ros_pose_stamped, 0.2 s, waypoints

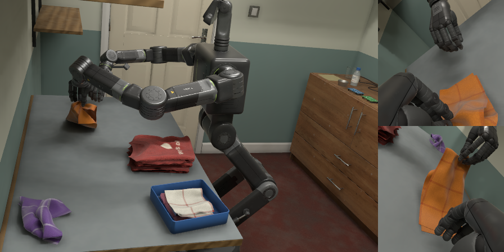R 502 -228 79, 9 22 -97, 36 90 24, 34, tips 15 22 124, 21 71 125, 4 71 125, -12 72 122, -27 74 109. L 581 17 152, 0 -8 -100, -6 99 -8, 0, tips 16 -39 125, 23 -51 126, 4 -51 126, -13 -47 122, -28 -49 109. Base. Camera 586 1617 784, -26 -88 -40, -96 23 13
right_pose: {position: {x: 0.5015, y: -0.2284, z: 0.0795}, orientation: {x: 0.189, y: 0.974, z: 0.120, w: 0.023}}
right_gripper: {position: 0.0341}
right_thumb: {thumb_x: 0.0150, thumb_y: 0.0220, thumb_z: 0.1244}
right_index: {index_x: 0.0210, index_y: 0.0710, index_z: 0.1255}
right_middle: {middle_x: 0.0039, middle_y: 0.0713, middle_z: 0.1252}
right_ring: {ring_x: -0.0123, ring_y: 0.0719, ring_z: 0.1218}
right_little: {little_x: -0.0274, little_y: 0.0741, little_z: 0.1090}
left_pose: {position: {x: 0.5810, y: 0.0173, z: 0.1522}, orientation: {x: 0.032, y: -0.999, z: 0.042, w: 0.001}}
left_gripper: {position: 0.0000}
left_thumb: {thumb_x: 0.0161, thumb_y: -0.0394, thumb_z: 0.1250}
left_index: {index_x: 0.0233, index_y: -0.0506, index_z: 0.1258}
left_middle: {middle_x: 0.0044, middle_y: -0.0509, middle_z: 0.1262}
left_ring: {ring_x: -0.0127, ring_y: -0.0475, ring_z: 0.1218}
left_little: {little_x: -0.0276, little_y: -0.0488, little_z: 0.1094}
base: {forward: 0.0000, left: 0.0000, turn_left: 0.000}

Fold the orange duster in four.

right_pose: {position: {x: 0.5017, y: -0.2284, z: 0.0795}, orientation: {x: 0.188, y: 0.975, z: 0.120, w: 0.023}}
right_gripper: {position: 0.0345}
right_thumb: {thumb_x: 0.0147, thumb_y: 0.0215, thumb_z: 0.1241}
right_index: {index_x: 0.0210, index_y: 0.0709, index_z: 0.1255}
right_middle: {middle_x: 0.0039, middle_y: 0.0718, middle_z: 0.1253}
right_ring: {ring_x: -0.0122, ring_y: 0.0718, ring_z: 0.1212}
right_little: {little_x: -0.0274, little_y: 0.0743, little_z: 0.1090}
left_pose: {position: {x: 0.5813, y: 0.0265, z: 0.1759}, orientation: {x: 0.025, y: -0.999, z: 0.042, w: 0.001}}
left_thumb: {thumb_x: 0.0174, thumb_y: -0.0634, thumb_z: 0.1150}
left_index: {index_x: 0.0202, index_y: -0.0384, index_z: 0.1207}
left_middle: {middle_x: 0.0048, middle_y: -0.0425, middle_z: 0.1218}
left_ring: {ring_x: -0.0127, ring_y: -0.0473, ring_z: 0.1218}
left_little: {little_x: -0.0275, little_y: -0.0487, little_z: 0.1094}
